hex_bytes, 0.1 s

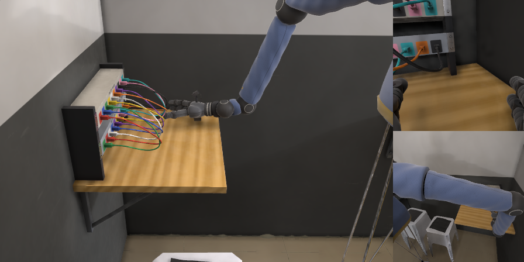R -126 645 1412, -97 13 22, 24 14 96, 152, tips 0 -92 177, 15 90 178, -15 91 178. Base. Camera 1557, 0 47 88, 100 -1 0

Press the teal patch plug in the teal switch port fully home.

7EB82C74E80B7DC800000800800800800800800800800800800800800
